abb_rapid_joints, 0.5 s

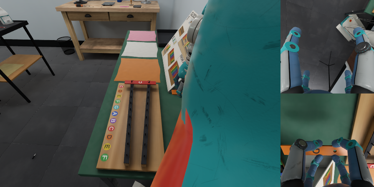R joints 22 94 -90 132 33 -42 89, 136 -440 101, 0 -1 -100, 95 -31 0, 31, tips 0 -22 122, 22 0 122, 0 22 121, -22 0 121. L joints 89 60 -59 88 -79 107 -41, 485 271 508, 0 -1 -100, 0 -100 1, 126, tips 0 73 123, 73 0 123, 0 -73 123, -73 0 123. Torso joints 646. Base. Head -60 45. Camera 117 -71 423, 35 -61 -71, -87 -50 0
T_ROB_R: MoveAbsJ [21.8,94.5,-89.5,132.0,33.1,-42.2,88.5], vmax, fine, tool0;
T_ROB_R: g_MoveTo 30.9;
T_ROB_R: Set_thumb [0.0,-22.3,121.6];
T_ROB_R: Set_index [22.0,0.0,121.6];
T_ROB_R: Set_middle [0.0,22.0,121.3];
T_ROB_R: Set_ring [-21.9,0.0,121.1];
T_ROB_L: MoveAbsJ [88.9,60.4,-59.1,88.0,-78.8,107.3,-40.6], vmax, fine, tool0;
T_ROB_L: g_MoveTo 126.1;
T_ROB_L: Set_thumb [0.0,72.7,123.1];
T_ROB_L: Set_index [72.8,0.0,123.1];
T_ROB_L: Set_middle [0.0,-72.8,123.1];
T_ROB_L: Set_ring [-72.8,0.0,123.1];
Set_torso [646.1];
Set_base [0.0,0.0,0.0];
Set_head [-60.0,44.9];

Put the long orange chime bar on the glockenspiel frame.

T_ROB_R: MoveAbsJ [33.4,85.9,-85.3,123.1,52.3,-49.0,77.8], vmax, fine, tool0;
T_ROB_R: g_MoveTo 16.2;
T_ROB_R: Set_thumb [0.0,-5.6,112.9];
T_ROB_R: Set_index [-3.4,0.0,107.2];
T_ROB_R: Set_middle [0.0,-3.0,107.6];
T_ROB_R: Set_ring [1.1,0.0,109.1];
Set_base [0.2,0.0,0.0];
Set_head [-60.0,44.8];
